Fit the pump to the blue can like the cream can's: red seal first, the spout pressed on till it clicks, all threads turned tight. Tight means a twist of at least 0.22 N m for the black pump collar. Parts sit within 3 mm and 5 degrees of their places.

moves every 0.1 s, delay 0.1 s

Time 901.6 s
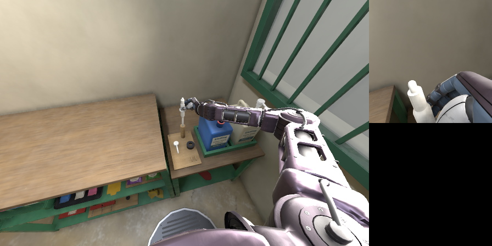C549 R498611379421557523528500596017t512525605i519554605m505554605r492533551l483533546e580570310 E486549

R499449499e506466502
R499443499r499501498l500501499
R499442499
R500440499
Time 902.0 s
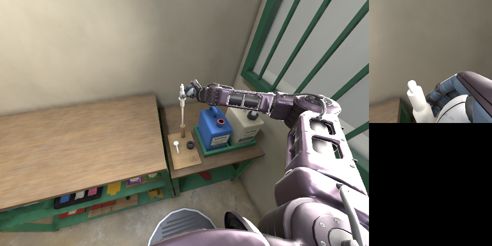C549 R498589379421557523528500596017t512525605i520554605m505554605r492534549l482533544e582558310 E486549

R500438498
R501438498r500501499l500501499e502467496
R505441496e503469494
R517449493e512477487
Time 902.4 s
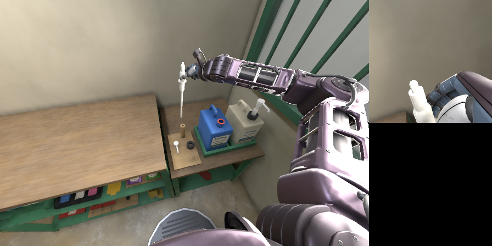C549 R499564379421557523528500596017t512525604i520554605m505554605r492534548l482534543e583546309 E486549

R529460488
R539476485
R544489483
R546497482
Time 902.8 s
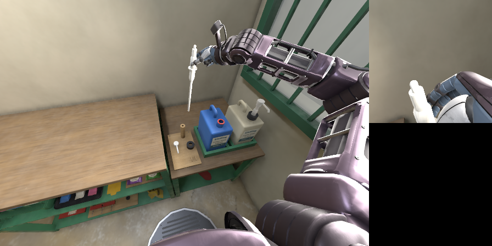C549 R512550374421557523528500596017t512525604i520554605m505554605r492535547l482535543e590540302 E486549

R546501482
R546503483
R545503483
R545502483
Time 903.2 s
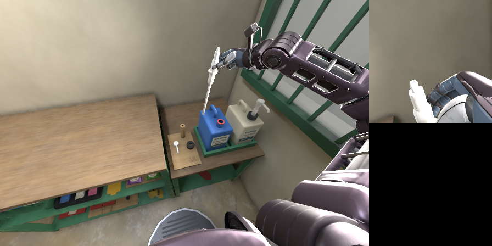C549 R531551367421557523528500596017t512525604i520554605m505554605r492535547l482535543e602545289 E486549

R543502483
R534502487
R522501491
R510501496
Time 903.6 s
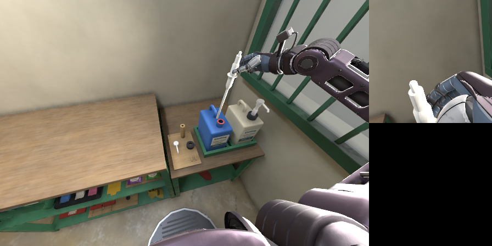C549 R547552362421557523528500596017t512525604i520554605m505554605r492535547l482535543e609550276 E486549

hold
hold
hold
hold
R499500499500500498500
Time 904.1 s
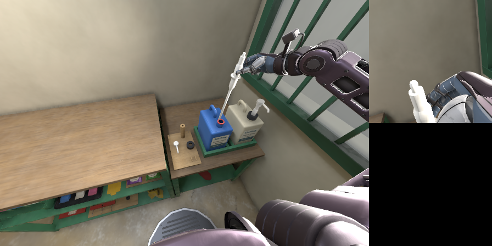C549 R549552361421557523528500596017t512525604i520554605m505554605r492535547l482535543e610550274 E486549

R498501499500500497500
R498503499500500496500
R498506499500500497500
R498513499500500498500
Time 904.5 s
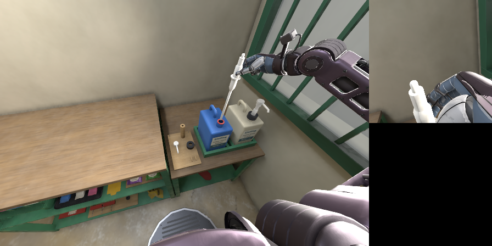C549 R549553361423560523528499596017t512525604i520554605m505554605r492535547l482535543e610550274 E486549

R499519500
R499526500
R499532500
R499542499
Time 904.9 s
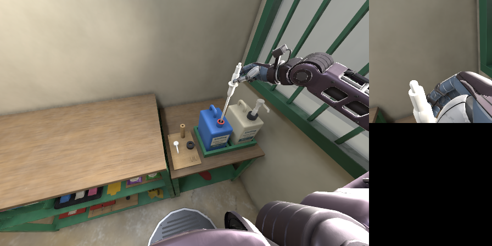C549 R549562361424561523528499596017t512525604i520554605m505554605r492535547l482535543e610551273 E486549

R499550499
R499555499
R499556500
R499552500
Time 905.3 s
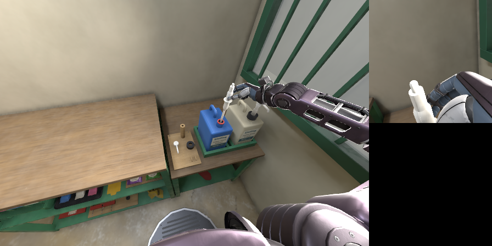C549 R549583361424561523528499596017t512525604i520554605m505554605r492535547l482535543e611554271 E486549

R499547500
R499538500
R498531499
R499527499
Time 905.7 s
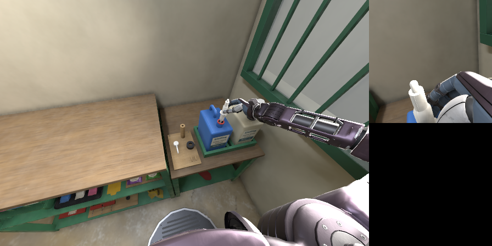C549 R549601361424561523528499596017t512525604i520554605m505554605r492535547l482535543e610555274 E486549

R499526499
R499523500
R499518500
R499513500
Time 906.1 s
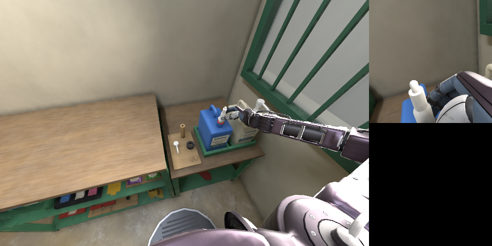C549 R549611361424561523528499596017t512525604i520554605m505554605r492535547l482535543e608557277 E486549

R499509499
R499505499
hold
hold
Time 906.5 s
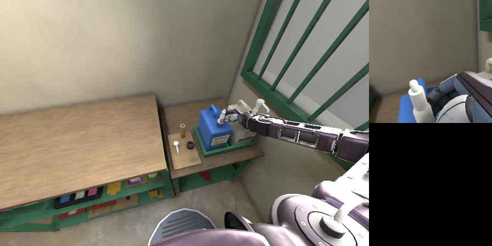C549 R549615361424561523528499596017t513525604i520554605m505554605r492535547l482535543e608559278 E486549

hold
Rt500511497i499494498m500494498r500501500
Rt499500500i500500501m500499500r500500499
Rt500498500i500502500m500502500r500499500
R499499500t500496500i500504500m500504500r500499500
R499494500t500490499i500510499m500510499r500500501l500500501
R499485500t500478499i500521499m500522499r500501504l501498502
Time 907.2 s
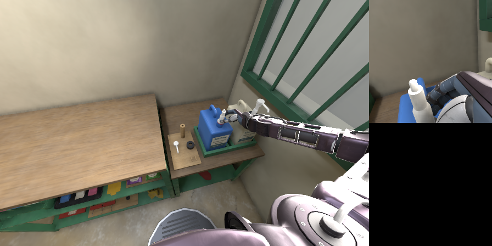C549 R549615361424561523528499596024t513521605i520557606m505557605r492534547l482535543e608559278 E486549

R500474500t500480500i500520500m500520500r500499504l500498504
R499464500r500499503l500499503
R489459494498502497500t500495500r500499504
R475458486496503492500r500500504l501500501
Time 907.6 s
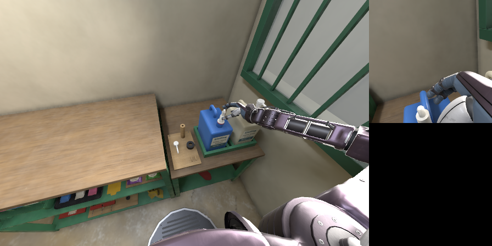C549 R549603361424561523529499596065t513501605i520578605m505578605r492533551l482533547e609556276 E486549

R460470479494504487500l501500501
R450487476493505485500l500500501
R447507479492504484500l500500501e478495546
R448523485491502485500l500500501e469497555
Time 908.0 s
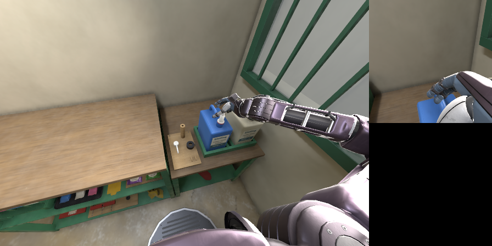C549 R532594352438575522535501594067t513500604i520579605m505579605r492534555l482533548e607554280 E486549

R455536492491502487500l500500501e463500554
R461545496491504489500l500500502
R472551501493507492500
R483556506494510494500
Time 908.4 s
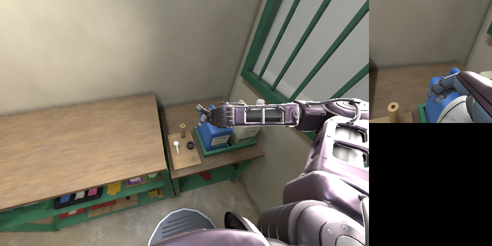C549 R515610349453587514539507592067t513500604i520579605m505579605r492534555l482533549e593554301 E486549

R493558510496512496500e470525521
R498558512497513497500
R499558512497513497500
R499558512497512497500
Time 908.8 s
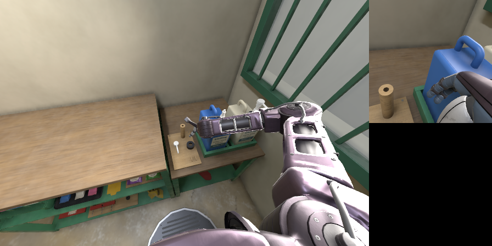C549 R513634354460590515555510583067t513500604i520579605m505579605r492534555l482533550e579565311 E486549

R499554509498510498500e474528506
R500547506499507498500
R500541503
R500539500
